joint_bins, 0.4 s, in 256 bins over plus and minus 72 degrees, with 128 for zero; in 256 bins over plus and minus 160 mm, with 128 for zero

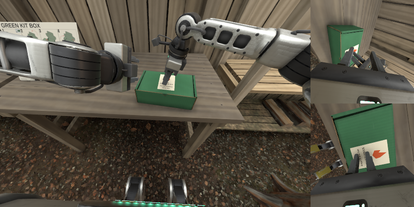R joints 93 22 -87 82 -83 80 -23, 507 -25 929, 6 25 -97, 99 -13 3, 20. L joints 112 45 -103 140 -139 75 6, 440 89 1016, 83 -21 -51, 51 -8 86, 50. Torso joints 337. Base. Head 3 48. Camera 118 4 1208, 66 3 -75, 4 -100 0

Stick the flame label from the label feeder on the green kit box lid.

126 128 127 130 126 125 129 46 128 128 128 128 128 128 128 115 128 128 128 128 128 128
